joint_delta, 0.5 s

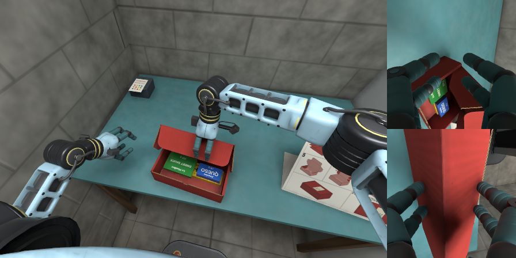R joints 83 4 -96 73 -87 84 73, 443 50 1006, -15 1 -99, -99 8 15, 66, tips 19 -42 131, 19 40 131, -19 40 131, -19 -43 131. L joints -34 27 23 132 -135 58 -13, 414 333 984, 69 -18 -70, 68 -18 71, 29, tips 19 23 131, 19 -23 131, -19 -23 131, -19 23 131. Torso joints 819. Base. Head 13 52. Camera 127 18 1512, 60 14 -79, 22 -97 0

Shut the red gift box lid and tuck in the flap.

R497500494510493493510480t499504500i500495500m500495501r500507500 L500500501500501500500501i500500500m500500500r500500500 B500500500
